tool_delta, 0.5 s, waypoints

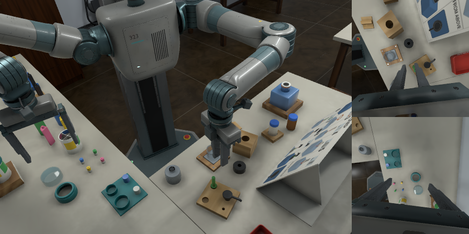R -432 575 543, 0 100 0, -90 0 -44, 128. L 65 711 572, 0 100 1, 52 1 -85, 30. Base. Camera 833, -7 67 74, 99 11 0

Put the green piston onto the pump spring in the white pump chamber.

R500500500500500500500 L459514532499499500500 B500500500
